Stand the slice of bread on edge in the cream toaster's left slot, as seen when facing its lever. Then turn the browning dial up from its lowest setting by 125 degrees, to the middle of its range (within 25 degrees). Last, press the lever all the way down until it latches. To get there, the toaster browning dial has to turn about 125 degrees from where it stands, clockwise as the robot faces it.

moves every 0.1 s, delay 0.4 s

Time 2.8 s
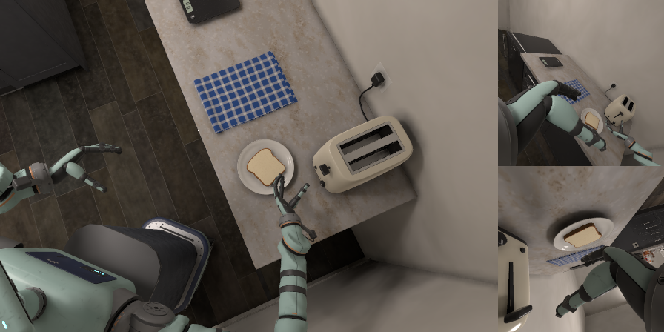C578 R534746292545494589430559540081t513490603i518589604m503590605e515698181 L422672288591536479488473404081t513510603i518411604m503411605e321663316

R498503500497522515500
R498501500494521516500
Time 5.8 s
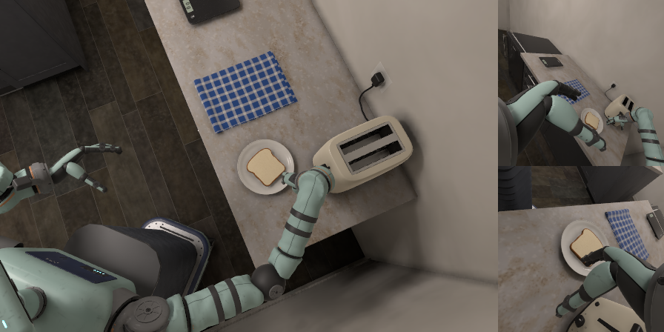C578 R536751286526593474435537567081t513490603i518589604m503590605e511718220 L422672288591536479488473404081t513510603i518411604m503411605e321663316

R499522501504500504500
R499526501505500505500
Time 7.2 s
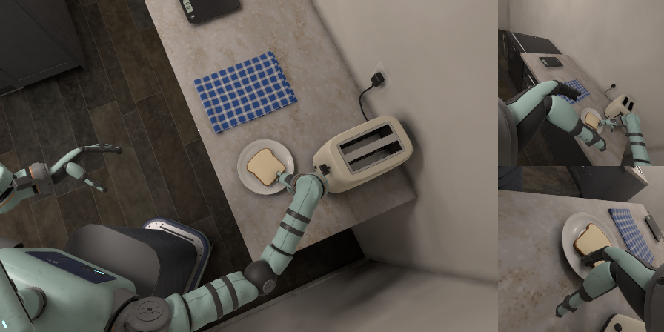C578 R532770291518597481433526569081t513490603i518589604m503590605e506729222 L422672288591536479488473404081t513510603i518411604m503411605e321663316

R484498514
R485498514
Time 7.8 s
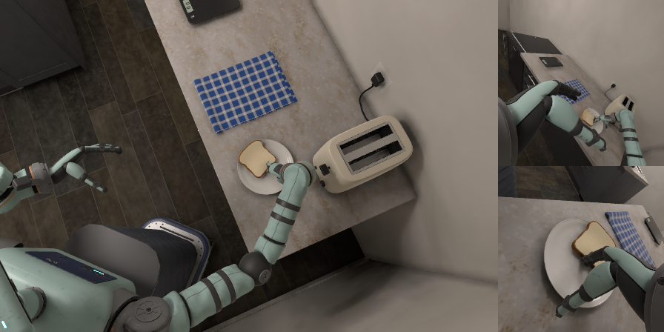C578 R524770299518597481433526569081t513490603i518589604m503589605e503730228 L422672288591536479488473404081t513510603i518411604m503411605e321663316

hold
hold
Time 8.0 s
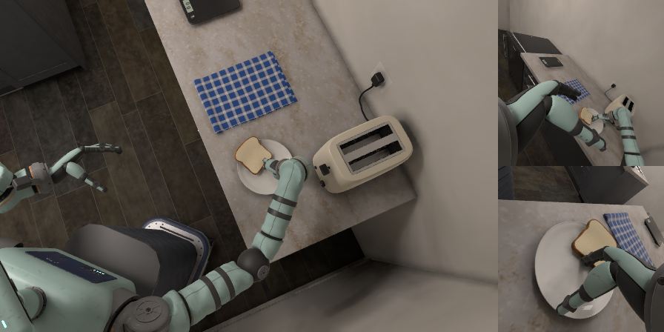C578 R520770303518596481433526569081t513490603i518589604m503589605e501730231 L422672288591536479488473404081t513510603i518411604m503411605e321663316

R499486499499496497500t500502501i500498501m500498500
R498475499497491494500t500507501i500493501m500492500
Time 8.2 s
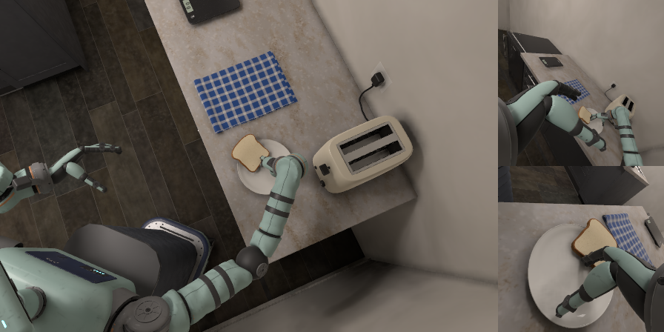C578 R519770304518597481433526569081t513490603i518589604m503589605e501730232 L422672288591536479488473404081t513510603i518411604m503411605e321663316

R491475504496488491500t500511501i500489501m500488500
R484481511496487490500t500512500i500488500m500488500
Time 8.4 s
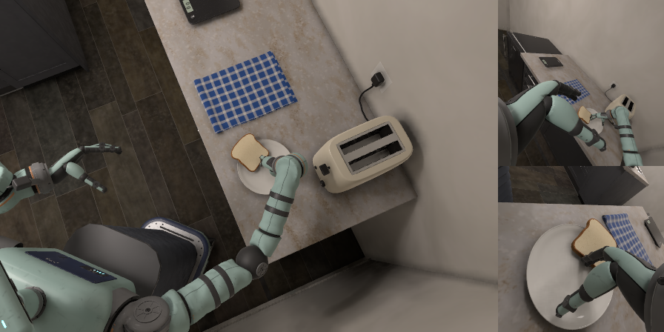C578 R519770304518597481433526569081t513490603i518589604m503589605e501730232 L422672288591536479488473404081t513510603i518411604m503411605e321663316

R478488517496486489500t500512500i500489500m500488500
R474493520496485489500t500512500i500489500m500488500
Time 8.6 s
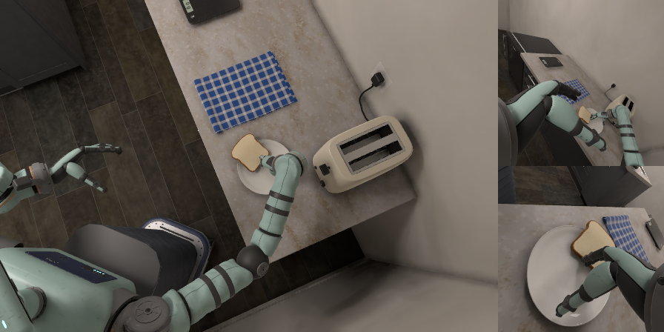C578 R519767304522596481431529566081t513491604i518588605m503588605e501729232 L422672288591536479488473404081t513510603i518411604m503411605e321663316

R473495521495485489500t500513500i500488500m500488500
R472496521496486490500t500505500i500498500m500499500
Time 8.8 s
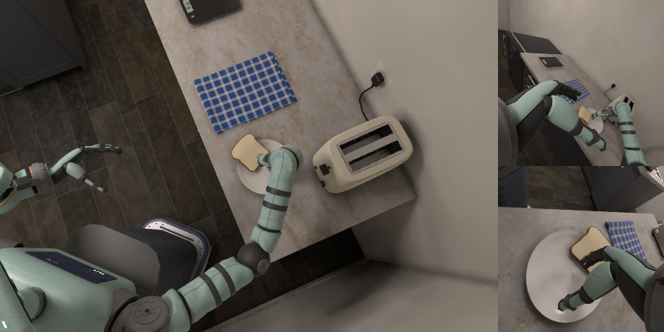C578 R516761307533592481426538556065t513500605i518578606m504578605e501726236 L422672287591536479488473404081t513510603i518411604m503411605e321663316

R473496521496486490500t501519497i500490499m500495499
R473496521496486489500t500502500i500496500m500496500
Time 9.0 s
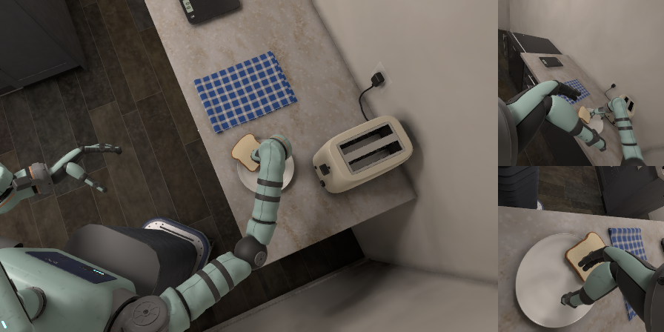C578 R513760310540590481424544548055t513505604i518573605m504573605e500725239 L422672288591536479488473404081t513510603i518411604m503411605e321663316

R473496520496486489500t500502500m500498500
R473497520496485490500t501515496i500487497m500492498
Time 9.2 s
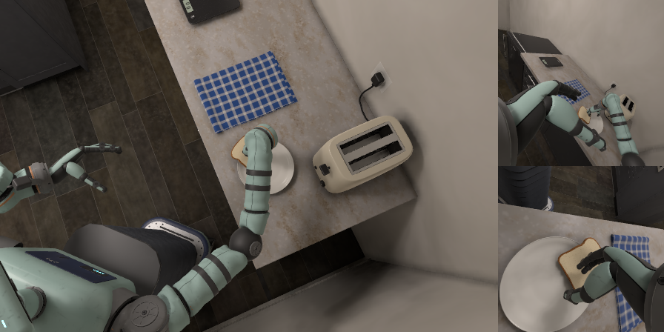C578 R507759315550585483423552538041t513513605i518566606m504566605e496723245 L422672288591536479488473404081t513510603i518411604m503411605e321663316

R471504517496485490500t500498500i500501500m500499500
R470511512497486490500i500503500
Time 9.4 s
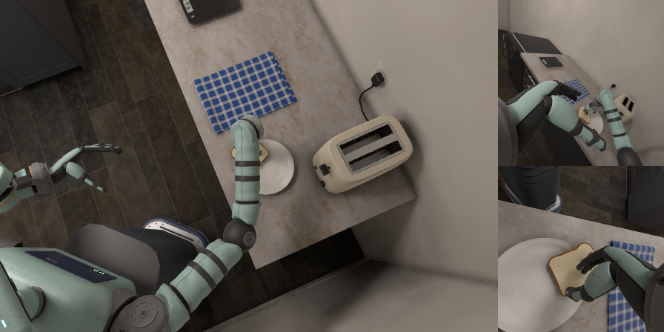C578 R502759320558580486424559528031t513520604i518563605m504565605e492722250 L422672288591535479488473404081t513510603i518411604m503411605e321663316

R476518507498490492500m500502501
R486522503498493495500
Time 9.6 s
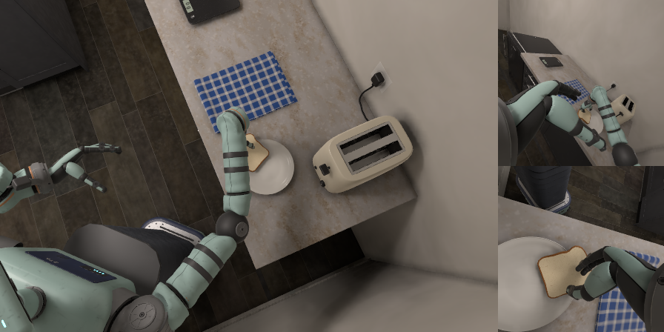C578 R495758327567574492428568514026t513522604i518559605m504562605e485720258 L422672288591535479488473404081t513510603i518411604m503411605e321663316

R497519499
R506513496
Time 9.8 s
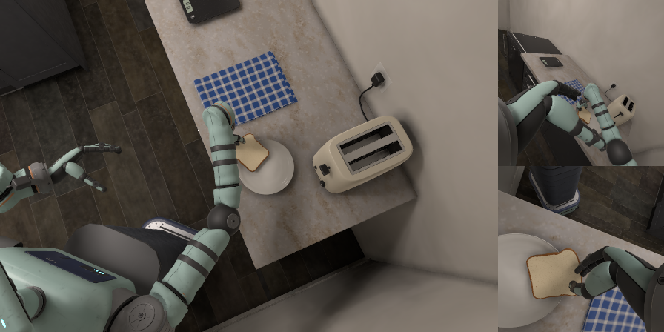C578 R490760330572569496431572507022t513524603i518557605m504560605e482720260 L422672288591535479488473404081t513510603i518411604m503411605e321663316

R512507494
R513502493
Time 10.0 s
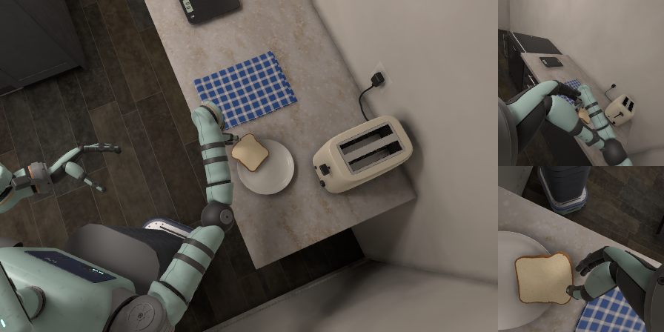C578 R486764331576565500435576501031t513518604i518561605m504562605e477721262 L422672288591535479488473404081t513510603i518411604m503411605e321663316

R513499494
R512499494
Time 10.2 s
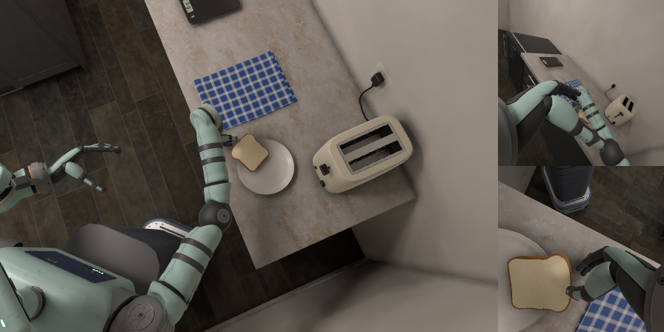C578 R486769331576565501435576499032t513517604i518561605m504562605e476723262 L422672288591535479488473404081t513510603i518411604m503411605e321663316

R506499496
R501498498
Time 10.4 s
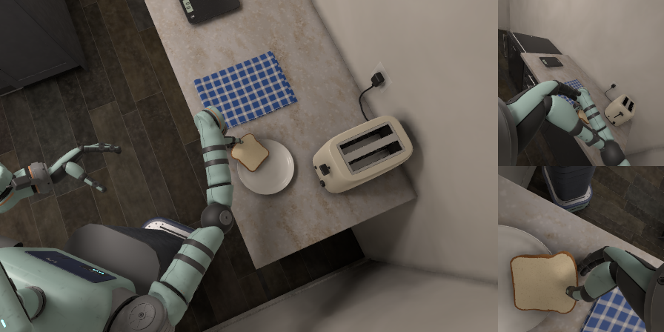C578 R489770330576565501435576499032t513517604i518561605m504562605e477724261 L422672288591535479488473404081t513510603i518411604m503411605e321663316

hold
hold
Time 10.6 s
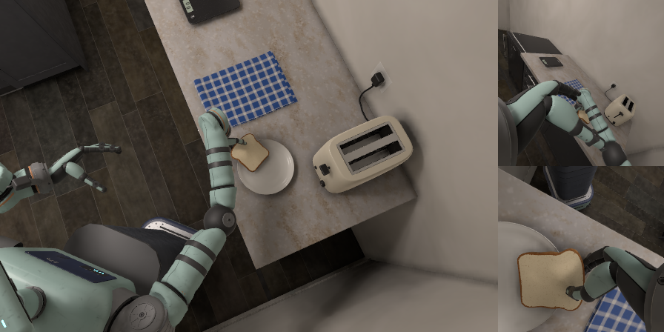C578 R492770329576565501435576499032t513517604i518561605m504562605e479724260 L422672288591535479488473404081t513510603i518411604m503411605e321663316

hold
hold
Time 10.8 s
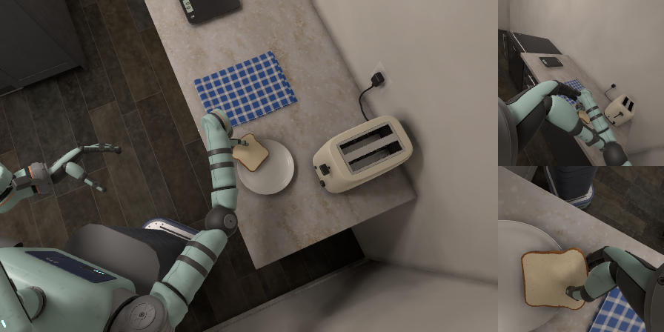C578 R493770329576565501435576499032t513517604i518561605m504562605e480724259 L422672288591535479488473404081t513510603i518411604m503411605e321663316

R501498498
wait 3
Rt500511500i500490501m500487500
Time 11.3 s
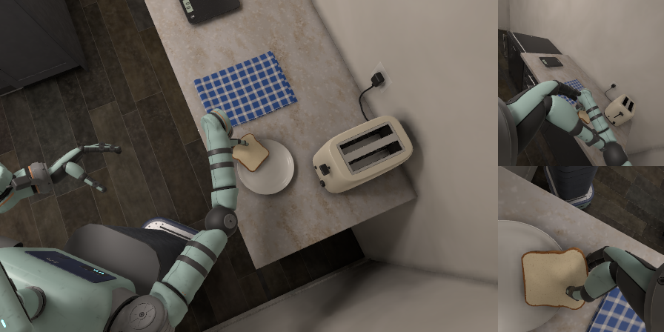C578 R493770329576565501435576499032t513517604i518561605m504562605e480724259 L422672288591535479488473404081t513510603i518411604m503411605e321663316

Rt500513500
Ri500489500m500490500
hold
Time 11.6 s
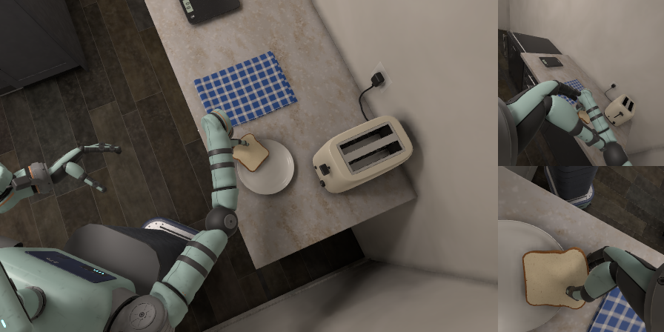C578 R493770329576565501435576499032t513517604i518561605m504562605e480724259 L422672288591535479488473404081t513510603i518411604m503411605e321663316

Rt500502500
hold
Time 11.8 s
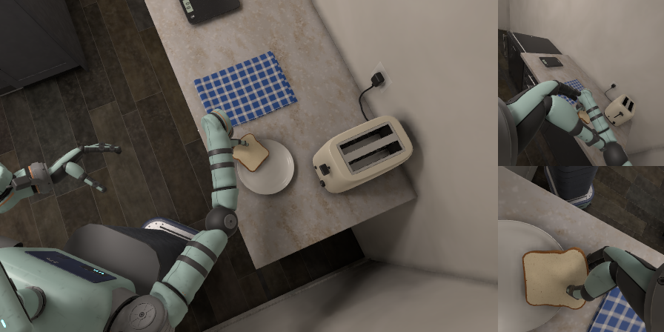C578 R493770329576565501435576499017t513524604i518555606m503553606e480724259 L422672288591535479488473404081t513510603i518411604m503411605e321663316

hold
hold
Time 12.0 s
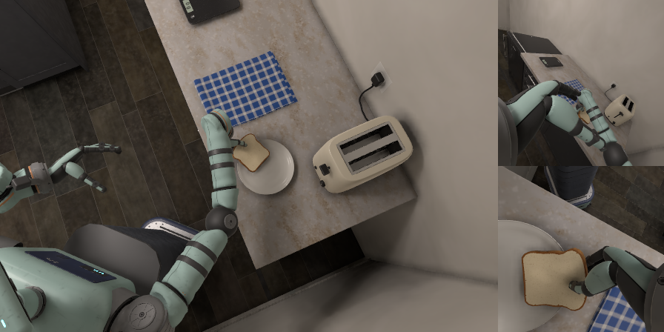C578 R493770329576565501435576499010t513528604i518551606m504550605e480724259 L422672288591535479488473404081t513510603i518411604m503411605e321663316

hold
R502488497505501500500
R504478495509503501500
R505473493511504502500
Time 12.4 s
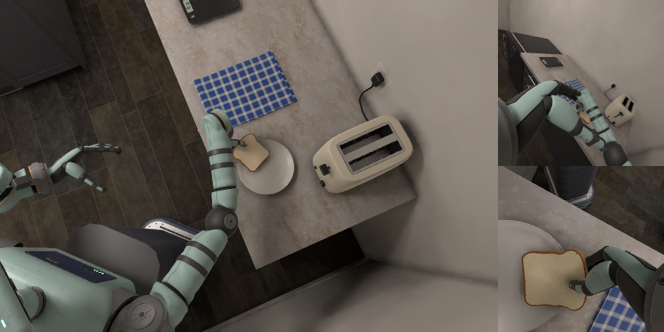C578 R493770329576565501435576499009t513528605i518550606m504549606e480724259 L422672288591535479488473404081t513510603i518411604m503411605e321663316

R505471493512504502500
R506471492513504503500
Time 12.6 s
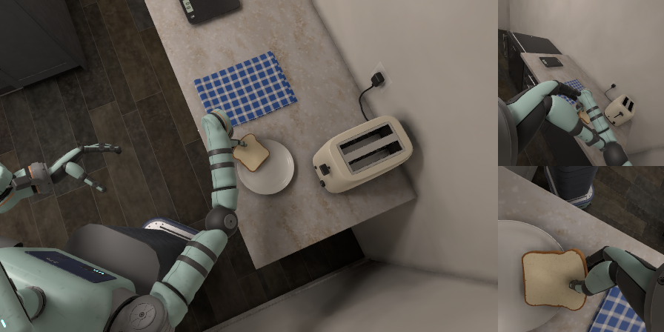C578 R493768328576565502435576502008t513528605i518550606m504549605e482725258 L422672288591535479488473404081t513510603i518411604m503411605e321663316

R507472492514504503500
R508471491515505503500e516504481
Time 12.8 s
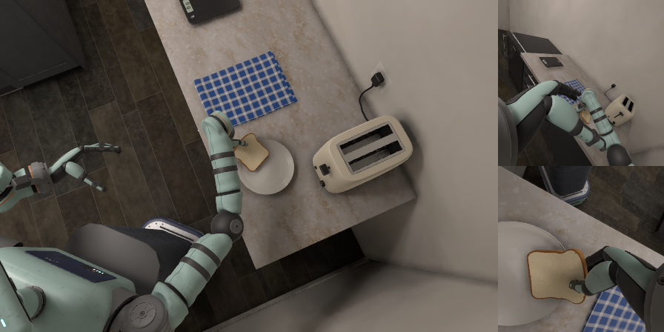C578 R494764328576565504435575508008t513528605i518550606m504549605e484725256 L422672288591535479488473404081t513510603i518411604m503411605e321663316

R510470490517506503500
R510469490518506503500
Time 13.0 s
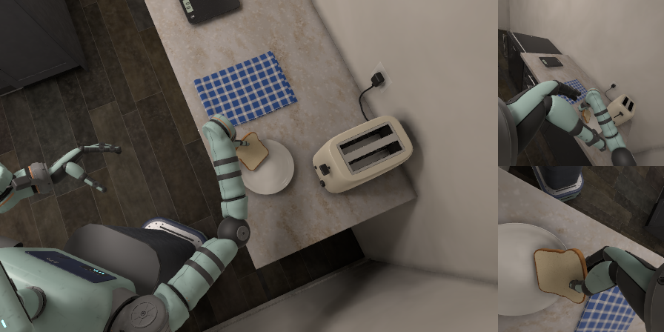C578 R495758326575566509434573517008t513529605i518549606m504549605e488725252 L422672288591535479488473404081t513510603i518411604m503411605e321663316

R511467490517506503500
R514465491517506503500
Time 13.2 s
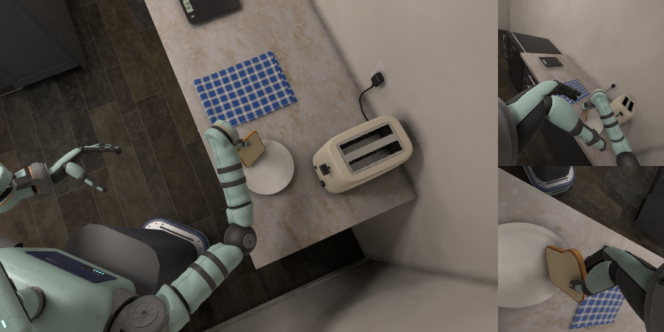C578 R497752325574566514433569527008t513529605i518550606m504549605e493725248 L422672288591535479488473404081t513510603i518411604m503411605e321663316

R518462493518506503500
R522458496517505503500
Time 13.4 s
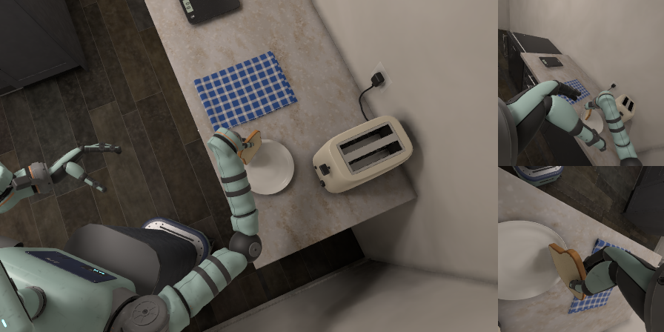C578 R499746323573566519433563540008t513529605i518550606m504549605e496726243 L422672288591535479488473404081t513510603i518411604m503411605e321663316

R525455498517505503500e507494492
R526454499517506502500
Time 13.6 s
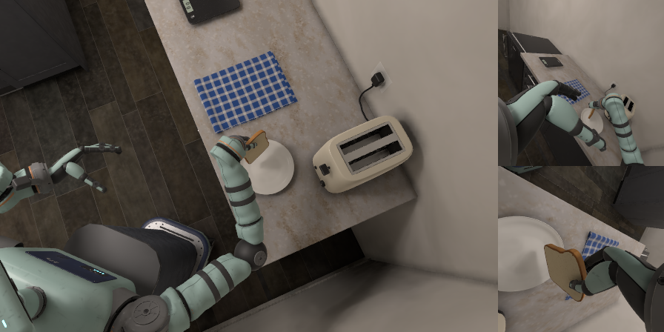C578 R503736321572564526434553553008t513529605i518550606m504549605e501726236 L422672288591535479488473404081t513510603i518411604m503411605e321663316

R527454498516506502500
R527455498516505502500
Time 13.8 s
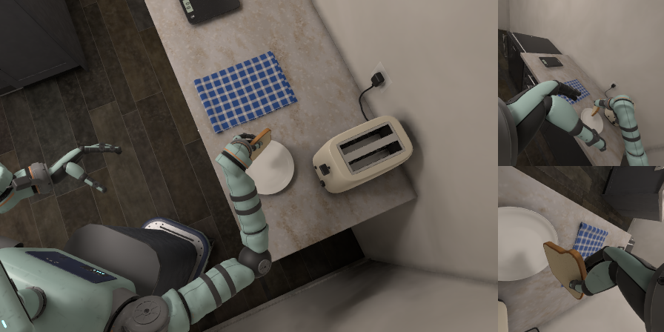C578 R506730320572562530435546560008t513529605i518549606m504549606e503725234 L422672288591535479488473404081t513510603i518411604m503411605e321663316

R528457498516505502500
R535465498515505502500e502496499
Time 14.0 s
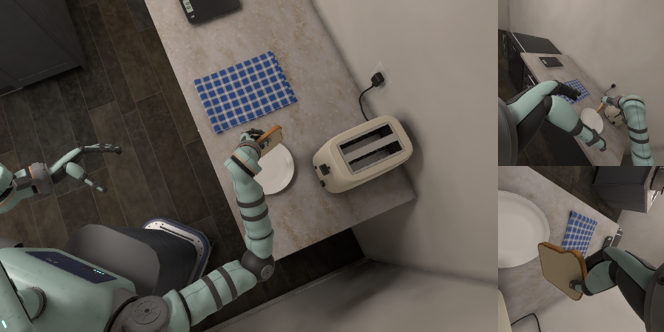C578 R512720320572560535436536568008t513529604i518549606m504549606e505724232 L422672288591535479488473404081t513510603i518411604m503411605e321663316

R543476499513504502500e501499499
R548486499510503501500e502498498
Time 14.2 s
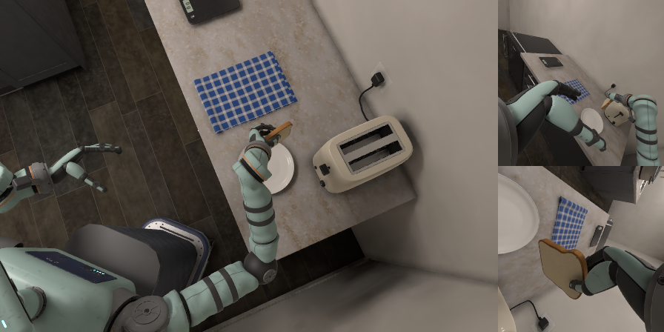C578 R519710320573557539439526575008t513529604i518549606m504549606e506722230 L422672288591535479488473404081t513510603i518411604m503411605e321663316

R550494499507503500500e502496499
R551498499506502500500e501494502
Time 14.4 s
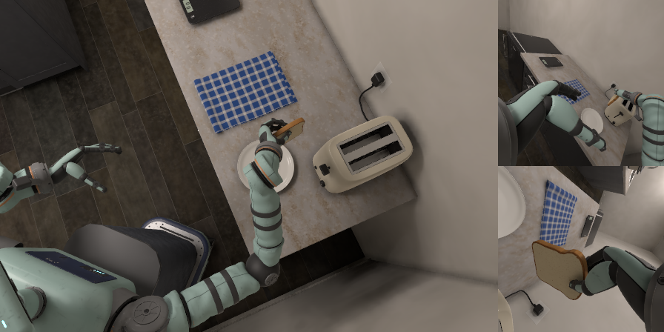C578 R526701320573553543442516580008t513529604i518549606m504549606e508719229 L422672288591535479488473404081t513510603i518411604m503411605e321663316

R551499498505501500500
R550501498503501500500
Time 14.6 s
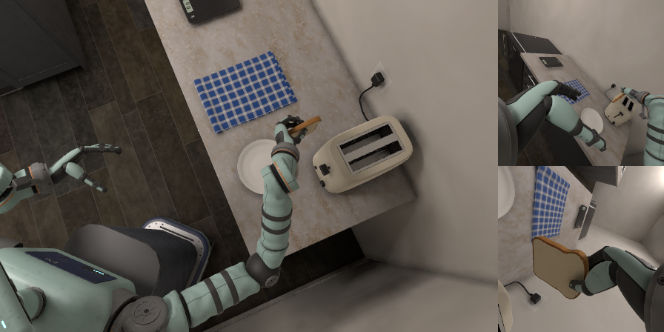C578 R536697320573550546443508582008t513529604i518549606m504549606e508719229 L422672288591535479488473404081t513510603i518411604m503411605e321663316

R549503499
R544503500
